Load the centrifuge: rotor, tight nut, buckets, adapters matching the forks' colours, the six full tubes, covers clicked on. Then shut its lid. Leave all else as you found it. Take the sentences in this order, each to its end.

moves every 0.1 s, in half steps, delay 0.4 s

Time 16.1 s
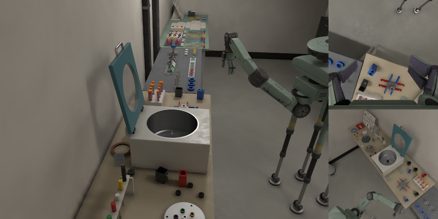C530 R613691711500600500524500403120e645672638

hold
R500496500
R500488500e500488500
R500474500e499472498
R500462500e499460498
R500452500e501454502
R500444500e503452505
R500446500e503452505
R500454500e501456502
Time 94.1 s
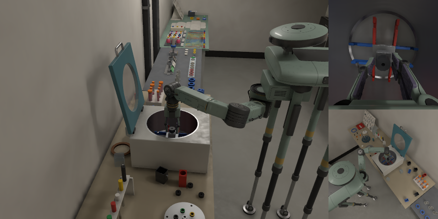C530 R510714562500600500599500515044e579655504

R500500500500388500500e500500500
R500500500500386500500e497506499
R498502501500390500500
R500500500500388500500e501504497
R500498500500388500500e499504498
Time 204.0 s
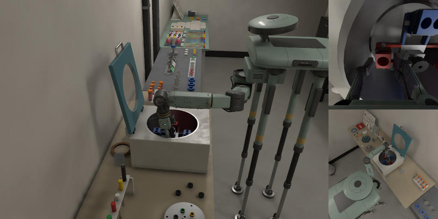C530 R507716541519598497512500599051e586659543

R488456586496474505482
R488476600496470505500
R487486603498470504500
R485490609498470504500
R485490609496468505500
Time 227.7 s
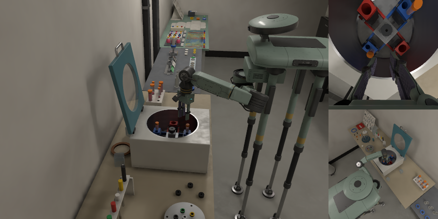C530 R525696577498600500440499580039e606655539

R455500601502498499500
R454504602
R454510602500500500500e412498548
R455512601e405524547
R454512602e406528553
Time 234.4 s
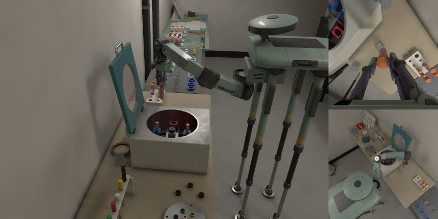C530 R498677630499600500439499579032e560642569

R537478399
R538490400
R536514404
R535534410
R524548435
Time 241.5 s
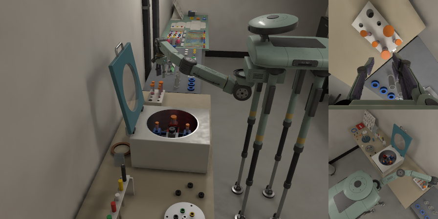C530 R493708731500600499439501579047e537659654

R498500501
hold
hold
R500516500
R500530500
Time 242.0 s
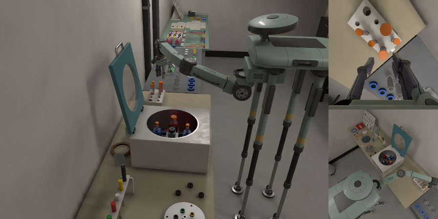C530 R493709732500600500439500579047e537660653

R500544500
R500548500
R500544500
R502536499
R500520500
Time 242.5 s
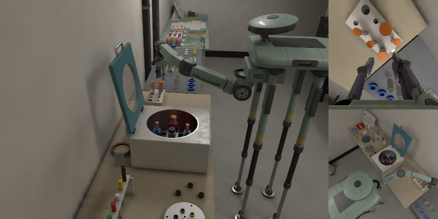C530 R493715732500600500439500579047e536662653

hold
R500500500
R500500500500500500473
R500500500
hold
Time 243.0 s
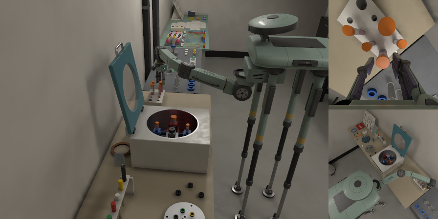C530 R493722732500600500439500579047e534665652

hold
hold
hold
hold
hold
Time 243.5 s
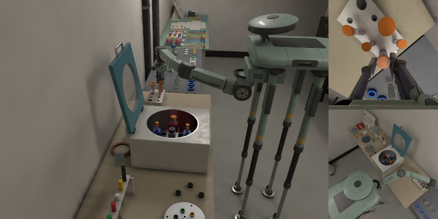C530 R493722732500600500439500579033e534665652

hold
hold
R500476500
R500448500
R500416500
R502402499
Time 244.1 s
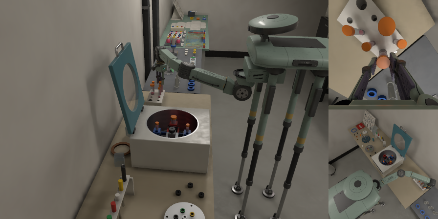C530 R493722732500600500439500579032e534665652

R501390495
R503396482
R505416453
R507438421
R509462397
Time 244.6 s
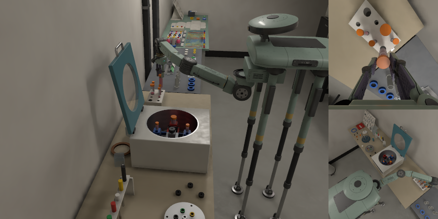C530 R493701731500600500439500579032e538656654

R509476390
R511482389
R511484389
R512484391e511490393
R511484386e515494396
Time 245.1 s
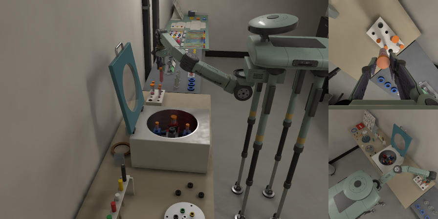C530 R495686711499600500439499579032e537646634

R511484389
R511482389
R511482389
R511482389
R511484389
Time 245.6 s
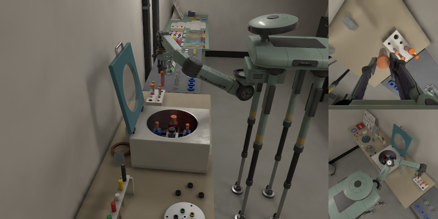C530 R497681682499600500439499579032e540643605

R512484391
R510484392
R511482389
R511482389
R511482389e545512438
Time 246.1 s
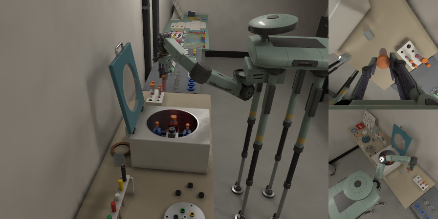C530 R500677654499600500439499579032e550641582

R510482392
R510482392
R511484389
R510488392
R511492389
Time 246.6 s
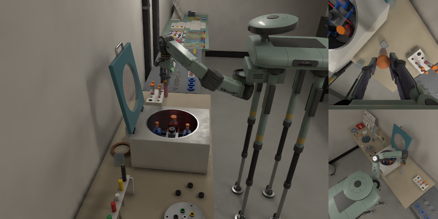C530 R502672625499600500439499579032e563643565

R510498392
R510504392
R509508390e554500473
R511510389e554496477
R512510391
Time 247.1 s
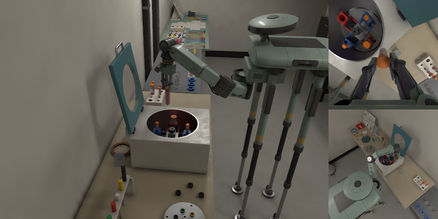C530 R505669596500600500439499579032e576646553

R512512391
R511512389
R511514389e531502486
R509518394e530494492
R508526416e524500493
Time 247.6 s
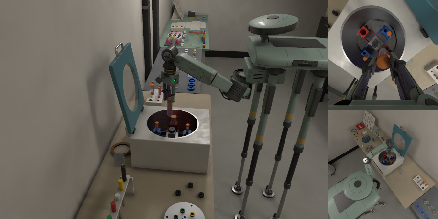C530 R507672567500600500439500579032e587648547

R506534440
R503528470
R500514493
R500504500
hold
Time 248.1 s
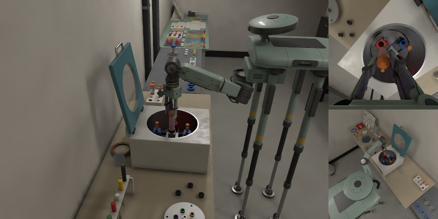C530 R510678543500600500439500579032e594650544

hold
hold
R499500503
hold
hold
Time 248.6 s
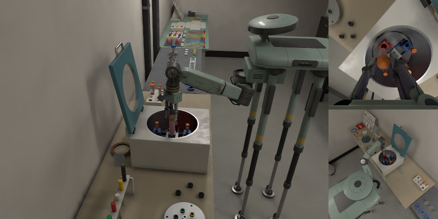C530 R510680542500600500439500579032e594651543

hold
R493518497
R487538494502500499500
R487554494
R492558498
R497562499
R500568500
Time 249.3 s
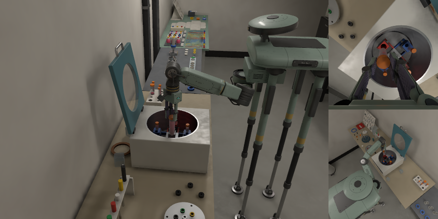C530 R509682542500600500439500579032e593653542

R500562500
R500552500
R500538500
R500528500
R500516500
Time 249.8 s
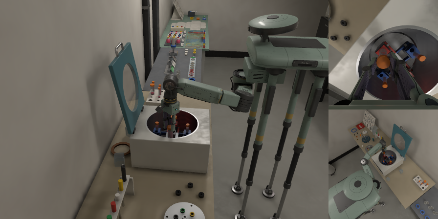C530 R507699541500600501439500579032e595661539

hold
hold
hold
R500502500500500500515
hold
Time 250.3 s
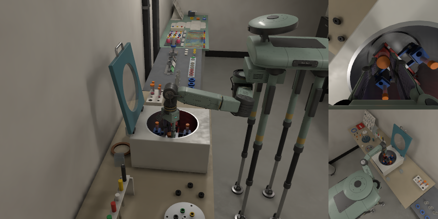C530 R507706541500600501439500579032e596664538

hold
hold
hold
hold
hold
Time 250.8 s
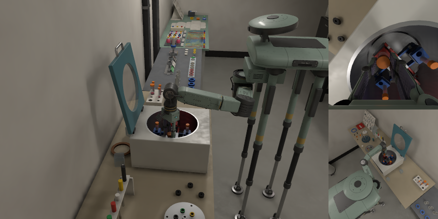C530 R507707541500600501439500579039e596664538

hold
hold
R500478507500502500500
R498458520500506500500
R495452550500514500500
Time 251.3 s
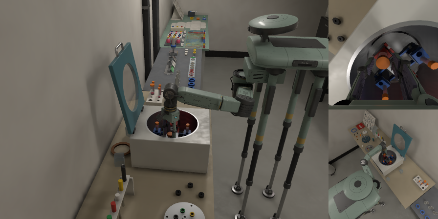C530 R507707541500600501439500579047e596664538

R492460581500520500486
R489474602500526500500
R488486609500528500500
R488492609500528500500
R489492611503528501500
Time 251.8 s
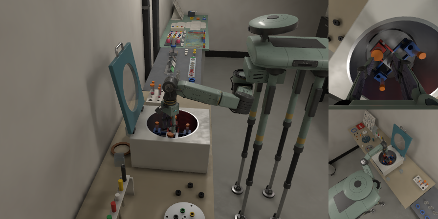C530 R507698551500600500446500584045e593659540

R489490611503528501500
R488492609502528499500
R488494609500528500500e445498526
R488496609500528500500
R490498608500526500500
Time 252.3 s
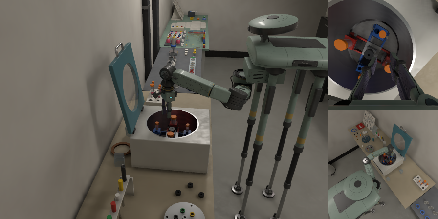C530 R504695579500600501469499595033e584657544

R489500611500528500500
R490506608503528501500
R489508611503528501500
R488510609500528500500
R489510607500526500500
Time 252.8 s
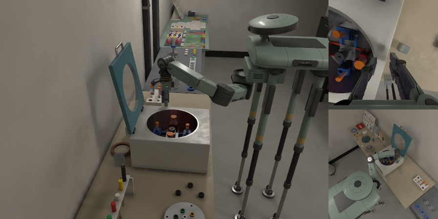C530 R501694608500600500493500600033e570655553

R489510607501526502500
R489508607501528502500
R488508609500528500500
R489510611500528500500
R489510611501528502500
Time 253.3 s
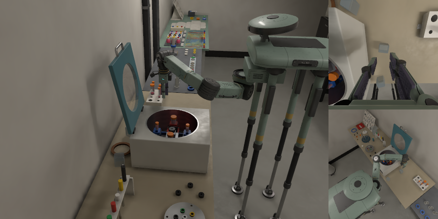C530 R499697637500600500518500598033e554654568

R488510609501528502500
R488508609501528502500
R489510611500528500500
R489510611502528499500
R490510608501528502500
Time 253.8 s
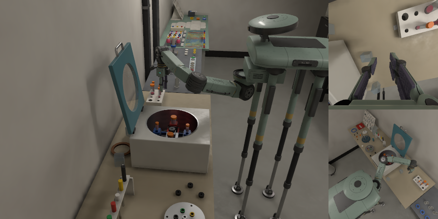C530 R496699666500600500543500590033e540654589

R490510608501528502500
R490510608501526502500
R487514608501526502500
R488518605501526502500
R491526582501522502500
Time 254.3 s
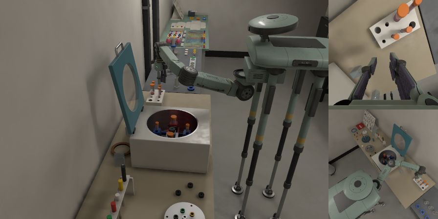C530 R494702695500600499564500577033e533657615

R493532555501514502500
R495526526501508502500
R496514509
R498506501
hold
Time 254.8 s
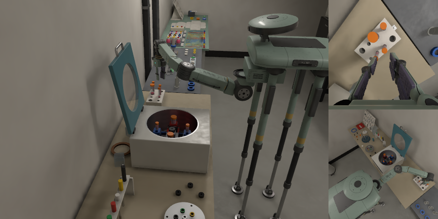C530 R492707718500600499578500562033e532661639

hold
hold
R501514497
R500530496
R499544494
R500548496
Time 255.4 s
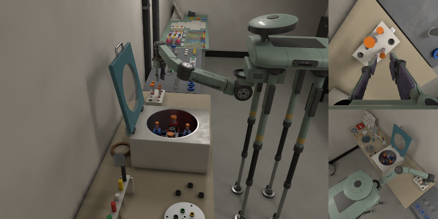C530 R491709719500600500579501561033e532662640

R499544498
R500536500
R500520500
R500506500
hold
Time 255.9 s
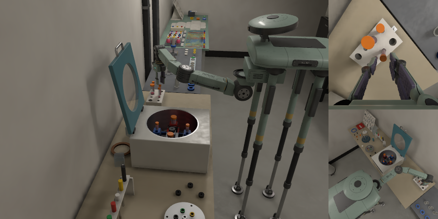C530 R491718718500600500579501561033e531667638

R500500500502500499475
hold
hold
hold
hold
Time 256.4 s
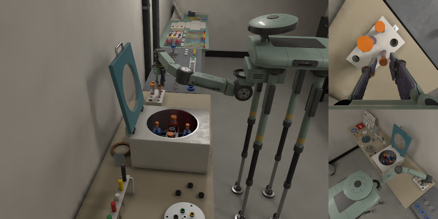C530 R491722718500600500579500561033e530668637

hold
hold
hold
hold
hold
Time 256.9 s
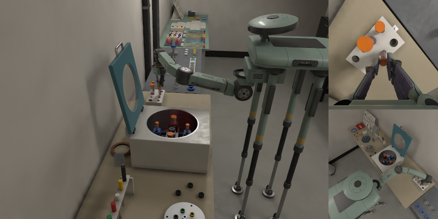C530 R491722718500600500579500561018e530668637

R500476500
R500448500
R500416500
R500400500
R499394494
R499396482498502501500
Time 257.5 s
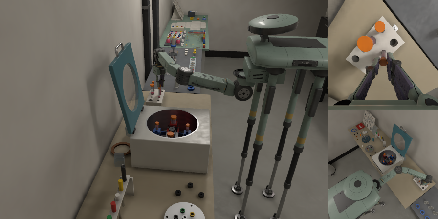C530 R491719718500600500579500561018e531666637

R502412452498510501500
R501436420500516500500
R497460397501518497500e496488407
R497474390499520498500e498496403
R498482392499520498500
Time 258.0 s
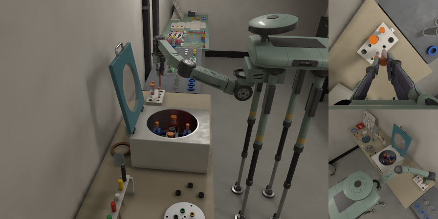C530 R491693716499600500580500560018e534653638

R500480391499520498500
R498480387499520498500
R498480387499520498500
R499482389499520498500
R499482389500522500500
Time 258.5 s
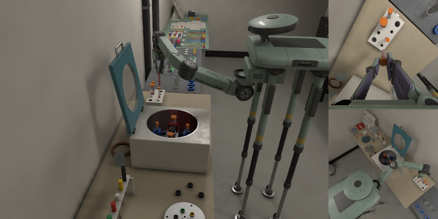C530 R491684689499600501589500545018e535651613

R499480389500522500500
R500480391497520499500
R500480391497520499500e538490435
R499480389499520498500e547478437
R500478391500520500500e544486441
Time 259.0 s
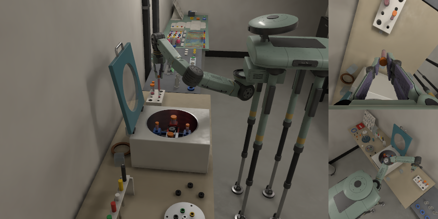C530 R490679660499600501596500527018e541651590

R498480392500520500500
R497482390500520500500
R499482389499520498500e545482459
R500484391497520499500e547478462
R501486392498520501500
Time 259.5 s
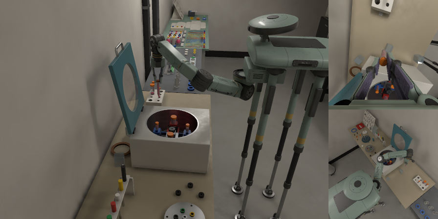C530 R490673631499600501600501509018e552649574

R498490387498520501500
R497494385500520500500
R497498390500520500500
R500500391497520499500e529500478
R501502388497520499500e526496482
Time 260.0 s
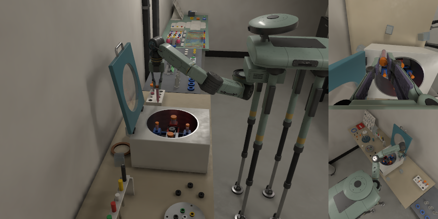C530 R489669602500600500600500491018e562647563

R499504393498520501500e521500485
R499516412498516501500
R498528438498512501500
R499524470
R499514491500502500500
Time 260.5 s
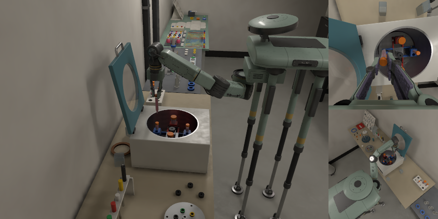C530 R489669573500600500596500473018e568648557

hold
R500502500
hold
hold
hold
